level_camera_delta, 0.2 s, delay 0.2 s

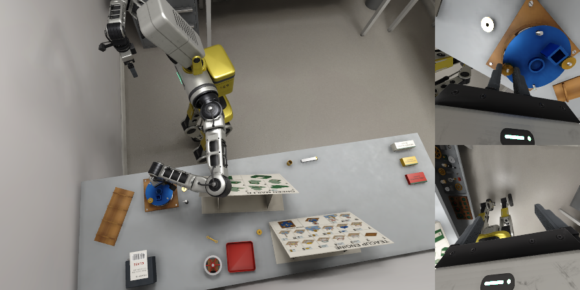R -395 999 794, 0 100 0, -40 0 92, 110. L -238 1262 294, 1 100 0, -85 1 -53, 24. Base. Camera 1329, 1 93 36, 100 -2 0

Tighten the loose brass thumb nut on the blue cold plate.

R500500500500500500500 L500500500500559500492 B500500500
